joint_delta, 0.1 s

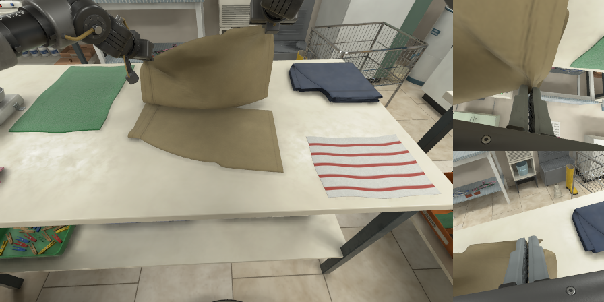R joints 124 13 -125 75 -50 -17 -22, 798 -180 1140, 85 -9 -51, -10 -99 0, 4. L joints 104 20 -107 62 -43 -15 121, 841 196 1037, 79 -8 -60, 15 99 7, 4. Torso joints 657. Base. Head -5 48. Camera 129 -7 1351, 67 -6 -74, -9 -100 0

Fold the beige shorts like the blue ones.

R495497496483518487488502 L485502502493543477491502 B500500500 E500500
